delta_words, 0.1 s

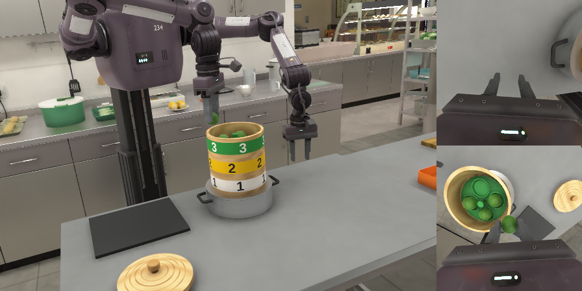R -40 262 1014, -1 100 0, -40 0 -92, 36. L 251 480 1187, 0 100 0, -99 0 -11, 40. Base. Camera 584, -3 33 94, 100 8 0

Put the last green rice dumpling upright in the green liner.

R right 47 up 5 away 21 tipaway 0 close 1 L right 0 B500500500
